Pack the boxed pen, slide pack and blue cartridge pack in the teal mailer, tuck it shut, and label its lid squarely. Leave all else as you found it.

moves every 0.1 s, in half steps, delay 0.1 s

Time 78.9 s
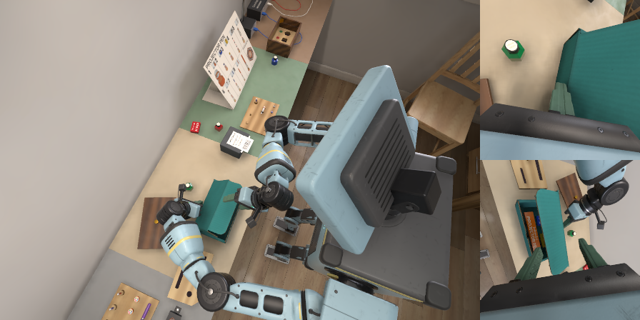C568 R501712291440580506423440522071e543697358 L465758301538585536590474465000e491692223

R453508509497510468500e482444498
R453510509495510466500e482440496
R453510509495508466500e483440490
R453510509496508471500e485458479
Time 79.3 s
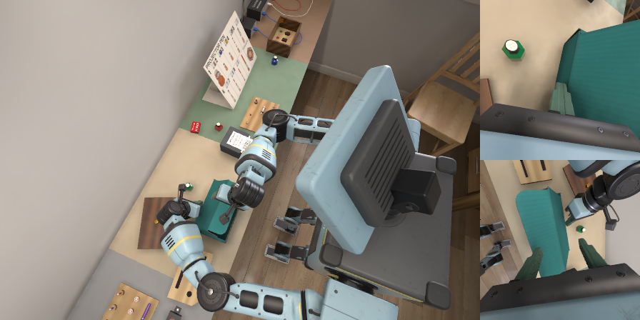C568 R490714293466594507411465530071e539685357 L465758301538585536590474465000e490692223

R455506510497508472500
R472506505498504480500
R487502502499502491500
R494500502
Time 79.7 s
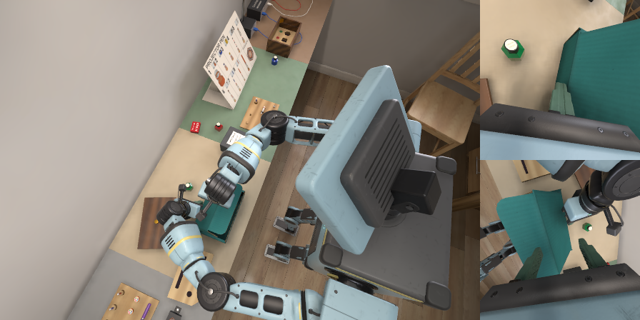C568 R482716295483598506408482535071e536679352 L465758301538585536590474465000e491692223

R498500501
hold
hold
R512508503
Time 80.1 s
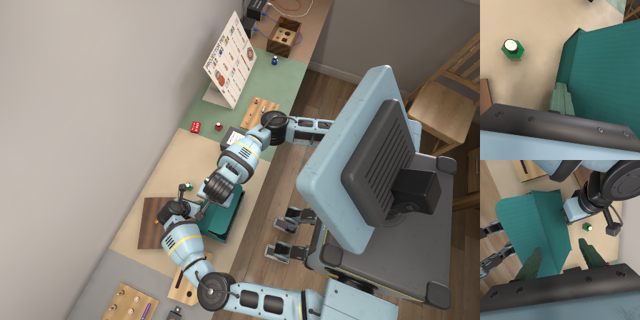C568 R481716295483598506408482535071e536678351 L465758301538585536590474465000e491692223

R524518505500502500500
R527522507e506506523
R528522505499502498500e505494524
R524528500498502497500e503502515
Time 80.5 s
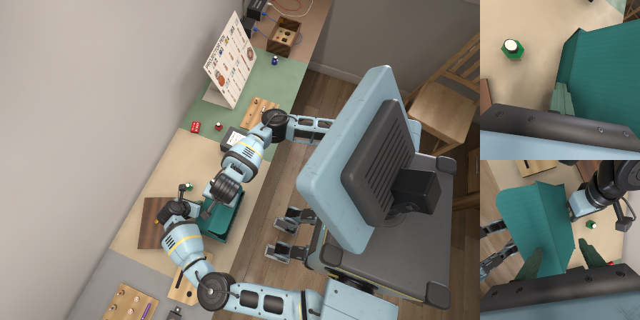C568 R486719296483598506408482536071e537680354 L465758301538585536590474465000e491692223

R520538493498500494500
R517544493498500494500
R514546495498500494500
R509548496497500492500
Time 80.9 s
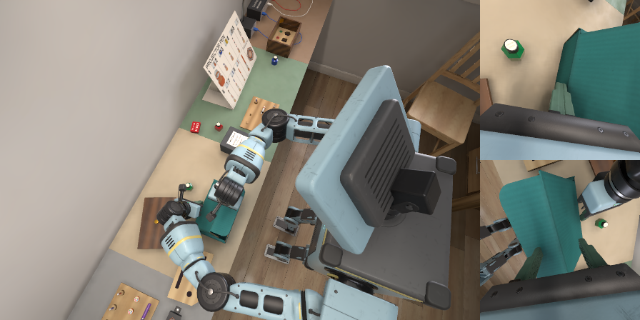C568 R491727295487599505408487537071e538683356 L465758301538585536590474465000e490692223

R504550499497500492500
R498548501497500492500
R492548503498500494500
R494548502
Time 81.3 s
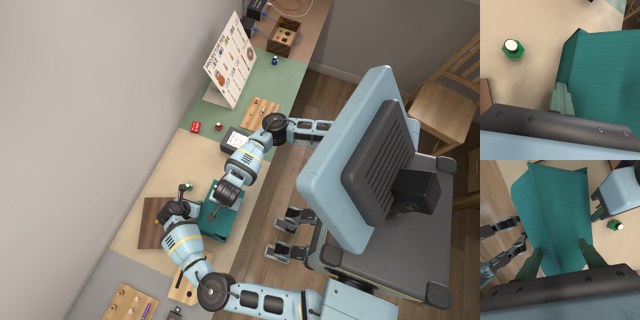C568 R492737294494600502407494537071e540689356 L465758301538585536590474466000e490692223

R498548501502502506500
R500546500507502517500
R500544500510500525500
R503538500511500529500
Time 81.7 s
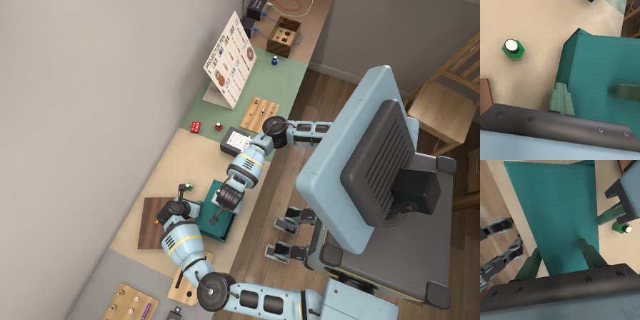C568 R492747294488599505408487537071e541694355 L465758301538585536590474466000e490692223

R506532498511500529500
R504520499508500521500
R502510499504500509497
R498504501502500503496
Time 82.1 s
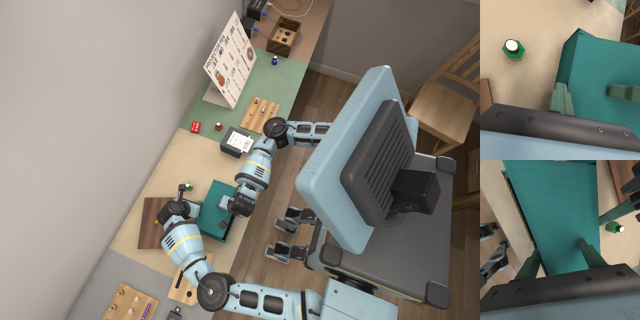C568 R494753293472595511412470535071e543697356 L465758301538585536590474465000e490692223

hold
hold
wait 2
R508510497495500489522
R515516494492500479500
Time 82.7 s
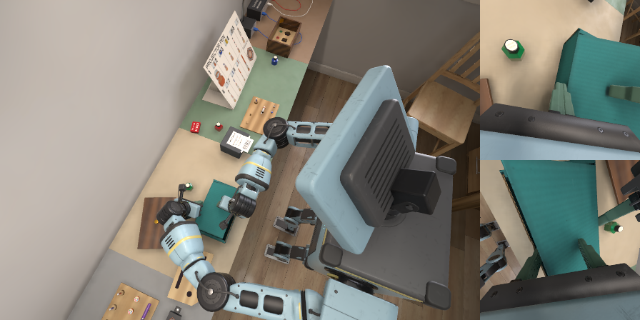C568 R494753293471595512412469535068e543697356 L465758301538585536590474465000e490692223

R514518495491500474500e499502496
R508514497491500477500
R506510498492500479500
R506512498492500479500
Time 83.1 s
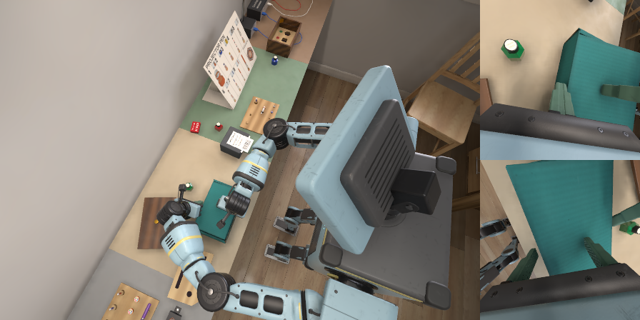C568 R496755292486599506408485537090e543698356 L465758301538585536590474465000e490692223

R504516499492500481500
R503516498495500486500
R502512499497500492500
R502508499
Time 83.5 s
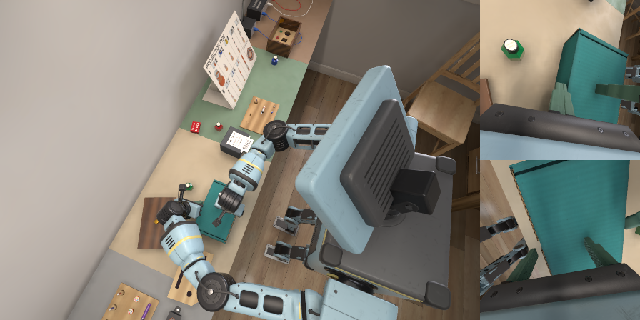C568 R497758292497600501407497537091e543699354 L465758301538585536590474465000e490692223

hold
R503508500499500496500
hold
hold
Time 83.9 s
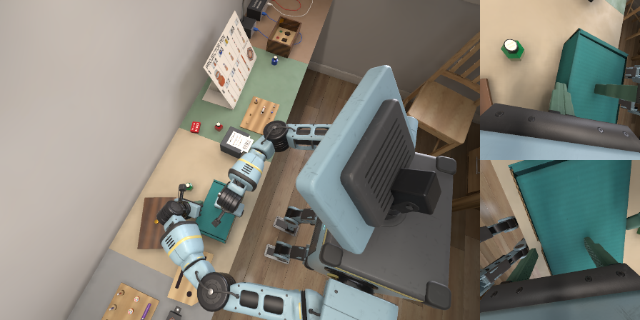C568 R497758292498600500407498537090e543699354 L465758301538585536590474465000e490692223

R503480500498500497465 L483474490
R504454502499500498500 L466446480
R506444518501500504500 L463436470
R515458538503498510500 L477448458
